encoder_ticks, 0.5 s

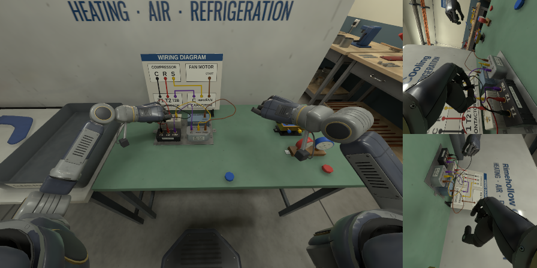R joints 81 69 -69 119 76 -52 -50, 507 -253 236, 75 -15 -64, 34 92 19, 15, tips 17 25 107, 17 68 108, 7 43 74, -10 40 66, -21 39 60. L joints 55 57 -64 91 95 -58 -81, 577 150 159, 63 -25 -74, 0 95 -32, 1, tips 18 -34 106, 19 -56 108, 7 -44 65, -10 -43 58, -22 -41 52. Torso joints 530. Base. Camera 111 -2 569, 67 -2 -74, -2 -100 0
2968,2828,1268,3403,2913,1459,1475,15,17,25,107,17,68,108,7,43,74,-10,40,66,-21,39,60,2675,2702,1323,3080,3127,1389,1125,1,18,-34,106,19,-56,108,7,-44,65,-10,-43,58,-22,-41,52,530,0,0,2048

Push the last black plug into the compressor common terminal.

2969,2827,1267,3404,2912,1459,1474,16,17,25,107,17,69,108,7,44,73,-10,41,66,-21,39,60,2544,2721,1424,2749,3257,1351,620,0,18,-37,105,20,-52,106,7,-44,65,-10,-42,57,-21,-41,53,530,0,0,2048
